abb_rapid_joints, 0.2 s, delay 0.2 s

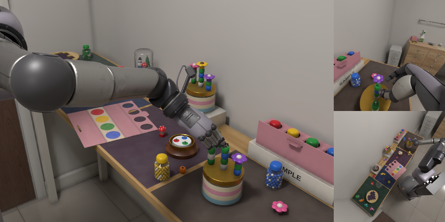R joints 135 74 30 122 37 74 -24, 506 -346 167, 61 8 -79, 12 -99 0, 13, tips 12 21 105, 13 57 106, 6 36 61, -8 34 55. Torso joints 799. Base. Camera 151 -949 609, 31 82 -47, 94 -35 1
MoveAbsJ [134.7,74.0,29.7,121.9,37.0,74.0,-24.5], vmax, fine, tool0;
g_MoveTo 12.9;
Set_thumb [12.3,21.3,104.7];
Set_index [12.8,57.2,105.7];
Set_middle [5.7,36.4,61.5];
Set_ring [-8.1,34.0,55.1];
Set_torso [798.9];
Set_base [0.0,0.0,0.0];

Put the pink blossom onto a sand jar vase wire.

MoveAbsJ [135.8,75.2,29.5,121.9,37.0,73.8,-26.1], vmax, fine, tool0;
Set_thumb [12.4,21.1,104.7];
Set_index [12.7,57.5,105.8];
Set_middle [4.7,36.4,62.5];
Set_ring [-8.1,34.1,55.3];
